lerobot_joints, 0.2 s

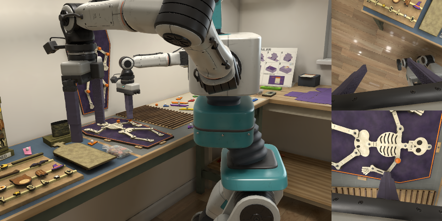R joints 75 60 -77 89 83 -89 -24, 491 -371 44, 0 0 -100, 80 -60 0, 0. L joints -13 117 27 114 119 -90 34, 360 363 238, 0 0 -100, 0 -100 0, 128. Torso joints 324. Base. Camera 31 1057 478, 19 -95 -27, -98 -18 -4
{"right_j1.pos": 75.1, "right_j2.pos": 59.6, "right_j3.pos": -77.5, "right_j4.pos": 89.3, "right_j5.pos": 82.5, "right_j6.pos": -89.4, "right_j7.pos": -24.4, "right_grip.pos": 0, "left_j1.pos": -13.1, "left_j2.pos": 116.7, "left_j3.pos": 27.1, "left_j4.pos": 114.4, "left_j5.pos": 118.5, "left_j6.pos": -89.8, "left_j7.pos": 33.8, "left_grip.pos": 100, "t1.pos": 323.9, "forward.pos": 0.0, "left.pos": 0.0, "turn_left.pos": 0.0}

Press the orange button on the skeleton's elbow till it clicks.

{"right_j1.pos": 75.2, "right_j2.pos": 59.6, "right_j3.pos": -77.4, "right_j4.pos": 89.4, "right_j5.pos": 82.6, "right_j6.pos": -89.5, "right_j7.pos": -24.4, "right_grip.pos": 0, "left_j1.pos": -13.2, "left_j2.pos": 116.7, "left_j3.pos": 27.1, "left_j4.pos": 114.4, "left_j5.pos": 118.5, "left_j6.pos": -89.7, "left_j7.pos": 33.8, "left_grip.pos": 100, "t1.pos": 323.9, "forward.pos": 0.0, "left.pos": 0.0, "turn_left.pos": 0.0}
